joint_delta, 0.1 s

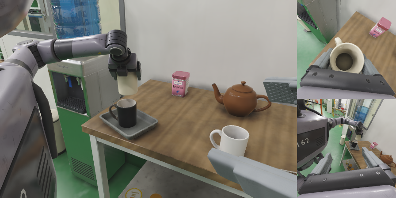R joints 66 27 -25 98 -56 87 -58, 378 -71 374, -31 91 -27, 82 40 41, 94. L joints 66 94 -56 118 -125 99 89, 368 574 198, 24 61 -75, 94 -34 2, 83. Torso joints 342. Camera 232 -209 488, 24 86 -44, 96 -27 -1

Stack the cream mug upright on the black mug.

R500500500501500500500500 L498478506548506575579485
